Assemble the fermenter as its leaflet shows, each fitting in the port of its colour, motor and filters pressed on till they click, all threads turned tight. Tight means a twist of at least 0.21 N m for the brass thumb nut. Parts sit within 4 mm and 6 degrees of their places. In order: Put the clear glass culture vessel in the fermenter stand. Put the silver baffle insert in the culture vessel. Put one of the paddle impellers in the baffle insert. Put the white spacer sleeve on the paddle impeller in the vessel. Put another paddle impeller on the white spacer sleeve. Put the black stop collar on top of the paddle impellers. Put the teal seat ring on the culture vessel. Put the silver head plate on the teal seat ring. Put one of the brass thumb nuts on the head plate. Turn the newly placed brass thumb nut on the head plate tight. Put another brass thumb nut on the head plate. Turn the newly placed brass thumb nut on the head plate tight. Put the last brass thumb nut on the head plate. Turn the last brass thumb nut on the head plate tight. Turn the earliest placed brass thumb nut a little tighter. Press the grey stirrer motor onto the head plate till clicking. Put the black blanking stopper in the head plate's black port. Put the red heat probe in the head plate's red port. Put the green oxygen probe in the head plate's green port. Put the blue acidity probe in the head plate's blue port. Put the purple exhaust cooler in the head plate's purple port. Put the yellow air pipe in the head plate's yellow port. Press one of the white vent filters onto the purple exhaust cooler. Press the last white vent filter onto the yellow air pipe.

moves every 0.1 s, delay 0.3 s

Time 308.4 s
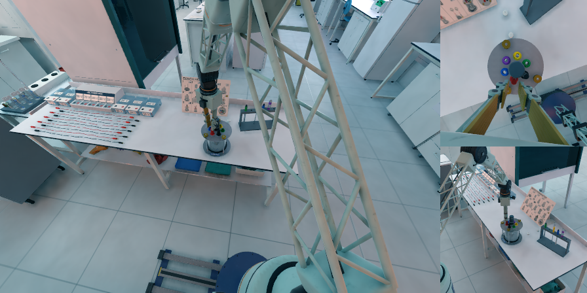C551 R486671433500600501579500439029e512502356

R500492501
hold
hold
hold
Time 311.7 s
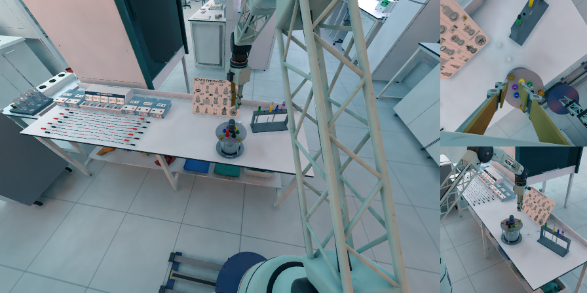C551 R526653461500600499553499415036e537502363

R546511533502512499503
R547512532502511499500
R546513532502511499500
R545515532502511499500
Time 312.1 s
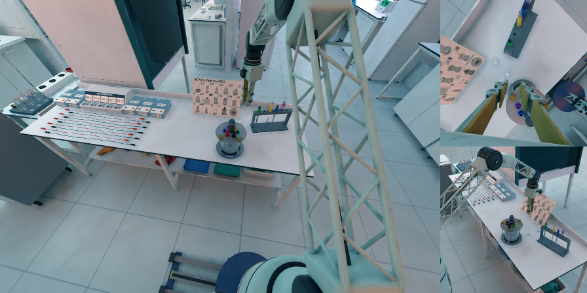C551 R545657474500600499537499407039e549513372

R544518531502512499500
R539523527502510500500
R533526523502508499503
R519524514502505499503
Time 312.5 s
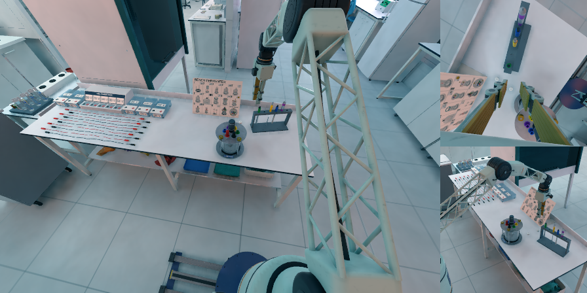C551 R564662488500600498522498402039e560528380

R507519506502502499503
R500510501
hold
hold
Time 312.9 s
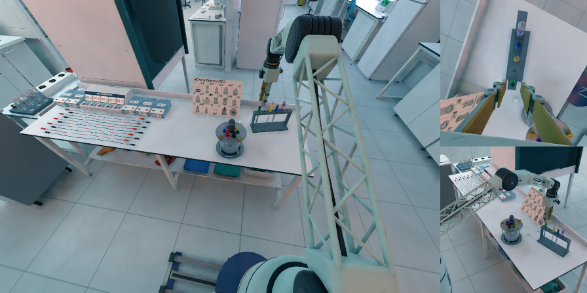C551 R576672495499600498511498401042e568544387

hold
hold
hold
R500504500
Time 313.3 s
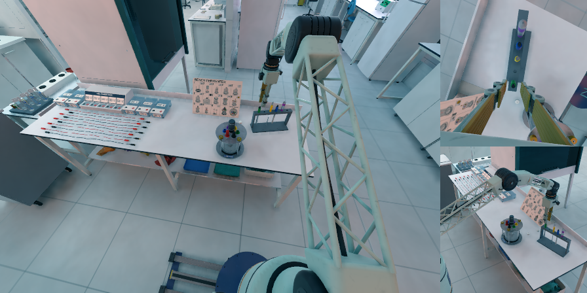C551 R576673496500600500512500401042e568544387

R500509500
R500519500
R500526500
R499530500
R499529500
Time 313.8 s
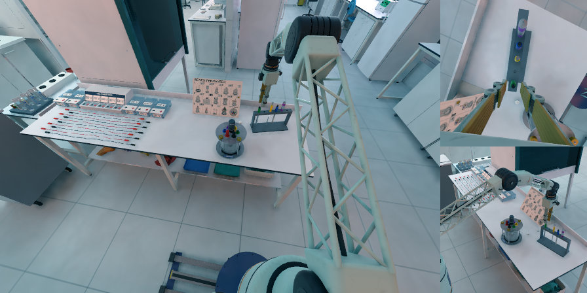C551 R575675496500600500512500401042e568545387

R500521500
R500513500
R500505500
R500502500
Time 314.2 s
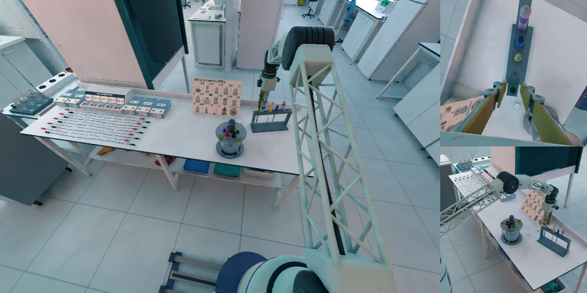C551 R575686496500600499512499401042e568552389

hold
hold
hold
R500501500500500500460
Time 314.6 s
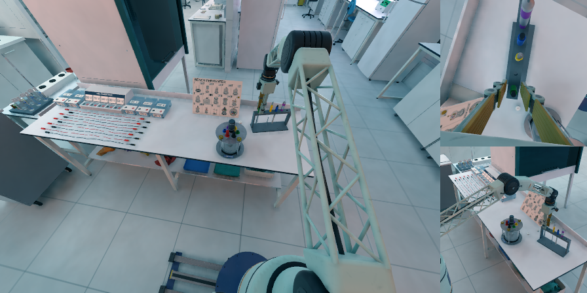C551 R575690496500600500512500401042e568554390

R500500500500500500460
R500500500500500500460
hold
hold
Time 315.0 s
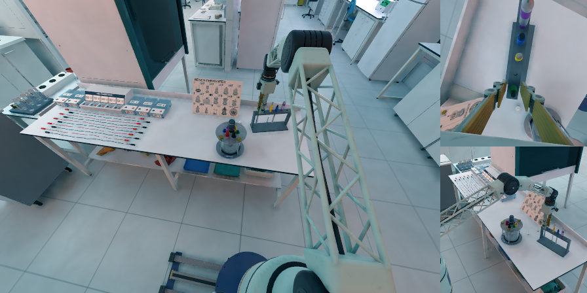C551 R575690496500600500512500401041e568553390

hold
hold
hold
R500493500
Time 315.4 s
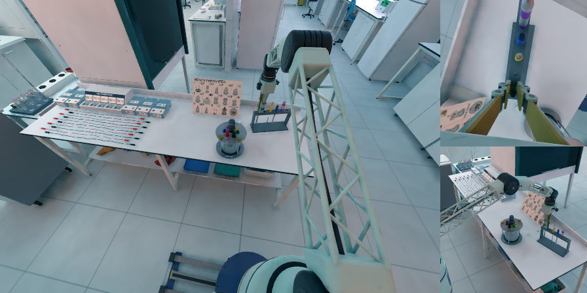C551 R575690496500600500512500401018e568553390

R500485500
R500469500
R500458500
R500446500
R500443500
R499443500
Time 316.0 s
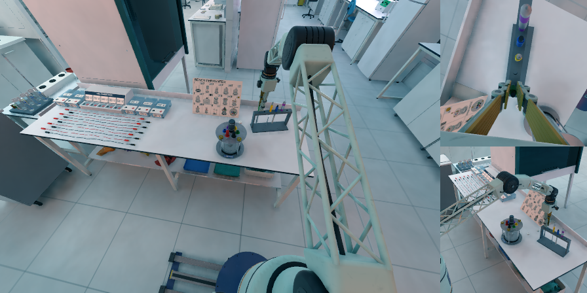C551 R575684496500600500512500401018e568549388

R498446498499501500500
R491453489499502500500
R483460478499503500500
R474471466500504500500
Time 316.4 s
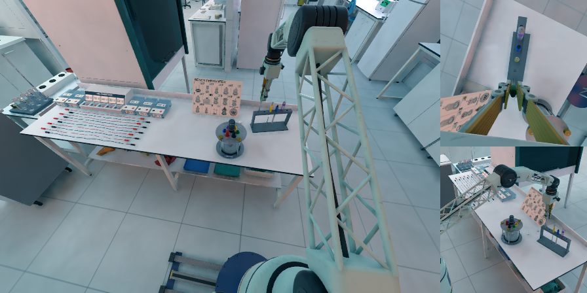C551 R575661496500600501512501401018e567537384

R469480459499505500500
R466488455498505500500
R464492454497505500500
R464496454497506500500
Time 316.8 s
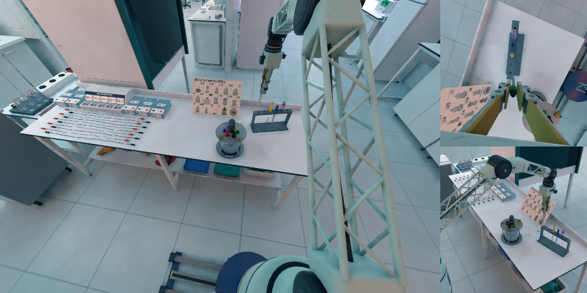C551 R569645487500600502508502400018e563519375

R465499455498506501500
R465501455498506501500
R465502454497505501500
R465504454497505501500
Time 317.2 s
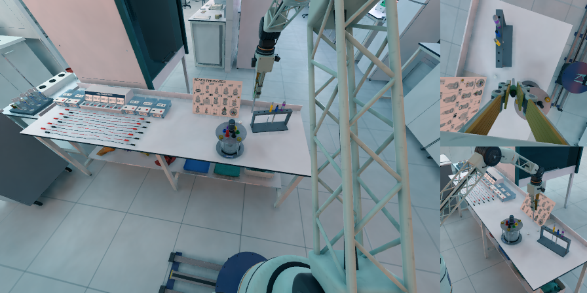C551 R555641468501600502500502400018e555500363

R466507456497505501500
R471511463498505501500
R478515473498504501500
R488517485
